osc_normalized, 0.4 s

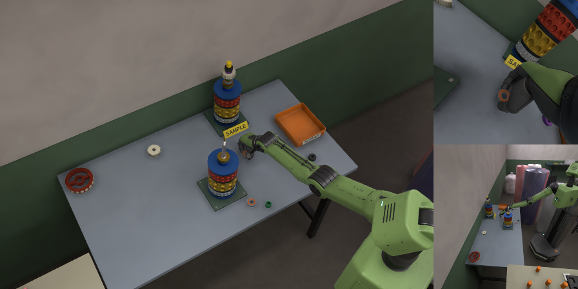R 708 -326 15, 0 0 -100, 93 -36 0, 30, tips 15 24 124, 24 68 125, 6 68 125, -10 40 66. Base. Camera 123 600 1590, 37 -45 -81, -76 -65 2

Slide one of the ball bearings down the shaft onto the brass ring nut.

[0.000, -0.002, 0.046, 0.000, 0.000, 0.000, 0.72, 0.005, 0.052, -0.008, -0.007, -0.028, -0.004, 0.000, -0.032, -0.012, 0.000, 0.000, -0.025, 0.000, 0.000, 0.000]
